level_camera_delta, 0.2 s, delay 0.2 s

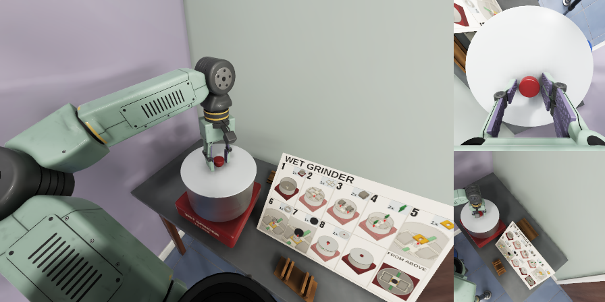R -26 321 359, 0 100 0, -88 0 -47, 47. Base. Camera 581, 0 62 78, 100 0 0

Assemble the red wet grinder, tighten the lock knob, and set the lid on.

R500495500500500500505 B500500500
